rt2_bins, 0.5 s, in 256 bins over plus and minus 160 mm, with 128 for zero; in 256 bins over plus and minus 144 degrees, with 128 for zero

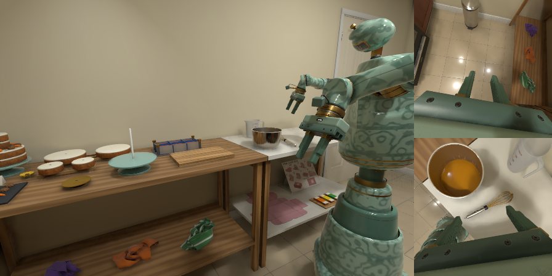R 402 -295 1096, 37 -2 -93, 35 -92 16, 100. L 327 573 1039, 37 37 -85, 72 -70 0, 36. Base. Camera 362 1166 1222, 41 -88 -22, -91 -42 -3

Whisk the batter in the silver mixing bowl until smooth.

0 131 125 137 132 127 123 23 128 128 128 128 128 128 172 128 128 128
